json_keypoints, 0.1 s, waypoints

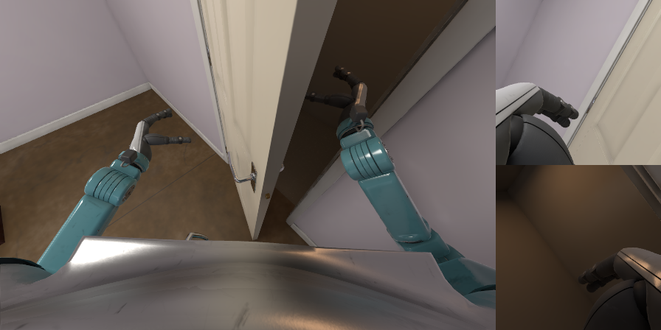R 498 -166 1239, 77 63 -8, 63 -75 17, 96, tips 15 -12 123, 21 106 124, 4 106 125. L 442 227 1130, 65 -71 -26, -76 -63 -15, 96, tips 15 12 123, 21 -106 124, 4 -106 125. Camera 99 3 1483, 52 2 -85, 4 -100 0
{"right": {"points": [405.5, -241.9, 1248.3, 461.4, -122.5, 1228.9, 534.9, -210.0, 1248.8], "thumb": [15.0, -12.0, 123.1], "index": [21.2, 105.6, 124.3], "middle": [4.0, 106.3, 125.3]}, "left": {"points": [364.1, 312.8, 1161.5, 397.9, 190.5, 1120.8, 486.0, 263.8, 1138.8], "thumb": [15.1, 11.9, 123.1], "index": [21.2, -105.6, 124.3], "middle": [4.1, -106.1, 125.3]}}

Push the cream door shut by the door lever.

{"right": {"points": [376.4, -244.6, 1208.8, 424.2, -127.5, 1166.8, 503.5, -206.2, 1197.8]}, "left": {"points": [374.1, 292.6, 1167.8, 392.9, 178.0, 1102.3, 489.0, 236.8, 1130.0]}}
